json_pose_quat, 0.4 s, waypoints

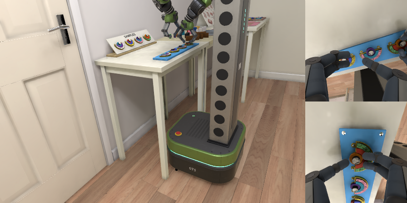R 204 -150 823, 0 0 -100, -99 -11 0, 28, tips 0 -23 129, 12 22 131, -12 22 131. L 238 1 888, 0 0 -100, -41 -91 0, 25, tips 0 22 129, 12 -21 131, -12 -20 131. Base. Camera -400 1168 1087, 53 -73 -44, -83 -55 -9
{"right": {"position": [0.204, -0.150, 0.823], "rotation": [0.000, -0.745, 0.668, 0.000], "gripper": 0.028, "thumb": [0.000, -0.023, 0.129], "index": [0.012, 0.022, 0.131], "middle": [-0.012, 0.022, 0.131]}, "left": {"position": [0.238, 0.001, 0.888], "rotation": [0.000, -0.978, 0.210, -0.001], "gripper": 0.025, "thumb": [0.000, 0.022, 0.129], "index": [0.012, -0.021, 0.131], "middle": [-0.012, -0.020, 0.131]}, "base": [0.000, 0.000, 0.000]}

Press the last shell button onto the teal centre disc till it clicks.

{"right": {"position": [0.207, -0.150, 0.838], "gripper": 0.040, "thumb": [0.000, -0.029, 0.129], "index": [0.012, 0.028, 0.130], "middle": [-0.012, 0.028, 0.131]}, "left": {"thumb": [0.000, 0.022, 0.130]}}
